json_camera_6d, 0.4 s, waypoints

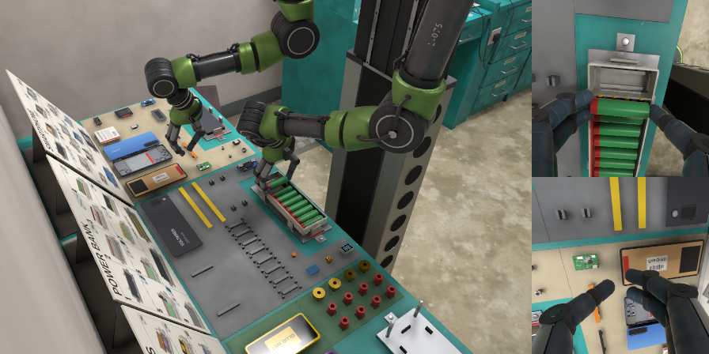R -226 -82 1251, -14 78 60, -81 26 -52, 12, tips 0 -15 145, 12 14 146, -12 14 147. L 30 10 1211, -1 74 67, 83 -36 42, 60, tips 0 39 145, 12 -39 146, -12 -39 147. Base. Camera 1670, 2 -74 -67
{"right": {"position": [-0.226, -0.082, 1.251], "rotation": [0.568, 0.563, -0.600, -0.811, 0.260, -0.523], "gripper": 0.012, "thumb": [0.000, -0.015, 0.145], "index": [0.012, 0.014, 0.146], "middle": [-0.012, 0.014, 0.147]}, "left": {"position": [0.030, 0.010, 1.211], "rotation": [-0.558, -0.562, 0.610, 0.830, -0.365, 0.423], "gripper": 0.060, "thumb": [0.000, 0.039, 0.145], "index": [0.012, -0.039, 0.146], "middle": [-0.012, -0.039, 0.147]}, "base": [0.000, 0.000, 0.000]}

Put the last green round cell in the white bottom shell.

{"right": {"position": [-0.226, -0.082, 1.251], "rotation": [0.568, 0.564, -0.600, -0.811, 0.260, -0.523], "gripper": 0.121, "thumb": [0.000, -0.074, 0.146], "index": [0.012, 0.073, 0.147], "middle": [-0.012, 0.072, 0.147]}, "left": {"position": [0.031, 0.010, 1.211], "rotation": [-0.558, -0.562, 0.611, 0.830, -0.365, 0.422], "gripper": 0.045, "thumb": [0.000, 0.034, 0.145], "index": [0.012, -0.035, 0.146], "middle": [-0.012, -0.035, 0.146]}, "base": [0.000, 0.000, 0.000]}
